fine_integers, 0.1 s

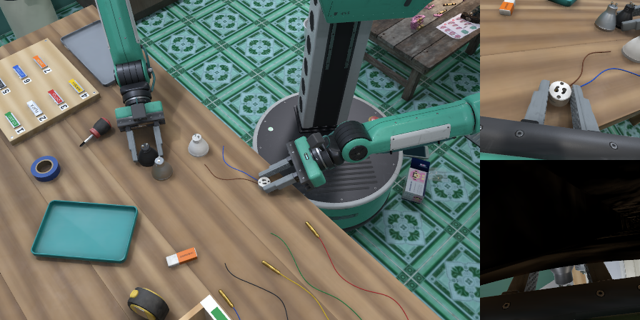R 395 -587 14, 90 13 -41, -15 99 -1, 49. L 501 -314 16, 14 -90 -41, -99 -15 0, 27. Camera 1071 -414 887, -59 4 -81, 9 100 -2
39526,-58672,1430,-1537,19896,869,4871,50083,-31407,1593,16459,-14164,10627,2678

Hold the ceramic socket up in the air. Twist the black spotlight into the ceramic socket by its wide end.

39523,-58687,1406,-1545,19907,857,3877,50068,-31455,1576,16461,-14165,10621,1689
